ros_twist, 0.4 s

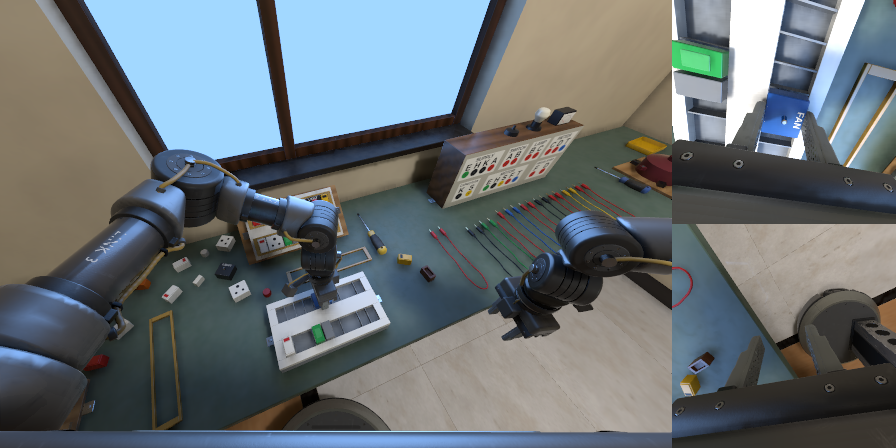R 340 -386 121, 0 0 -100, -99 -11 0, 50. L 435 41 55, 0 2 -100, 93 37 0, 43. Base. Head 0 48. Camera 126 0 702, 67 0 -74, 0 -100 0

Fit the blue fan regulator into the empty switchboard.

right_twist: {linear: {x: 0.000, y: 0.000, z: 0.000}, angular: {x: 0.00, y: 0.00, z: 0.00}}
right_gripper: {position: 0.050}
left_twist: {linear: {x: 0.000, y: -0.001, z: 0.011}, angular: {x: 0.00, y: 0.01, z: 0.00}}
left_gripper: {position: 0.058}
cmd_vel: {linear: {x: 0.000, y: 0.000}, angular: {z: 0.000}}
head: {pan: 0.00, tilt: 0.00}
